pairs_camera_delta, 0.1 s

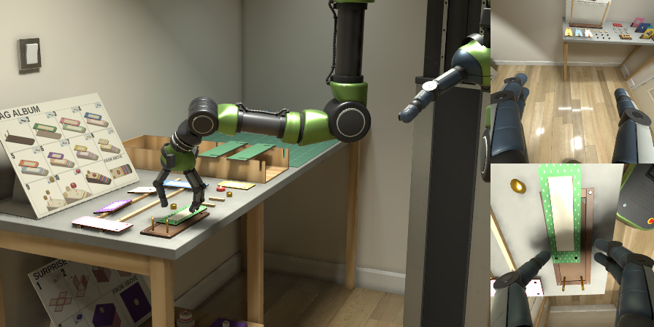R -163 99 1682, 1 97 25, 92 9 -38, 66, tips 0 -42 146, 12 41 146, -12 41 147. L 281 -57 866, -43 72 -54, -85 -13 50, 126, tips 0 75 145, 12 -74 147, -12 -74 147. Base. Camera 547, 0 -97 -24

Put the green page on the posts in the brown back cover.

R: position x=+5 y=-9 z=+17 rotation rx=+8.4 ry=+0.3 rz=-5.4 grip=+1 thumb thumb_x=+0 thumb_y=+0 thumb_z=+0 index index_x=+0 index_y=+0 index_z=+0 middle middle_x=+0 middle_y=+0 middle_z=+0 | L: position x=+0 y=+0 z=+0 | base forward=+0 left=+0 turn_left=+0.0
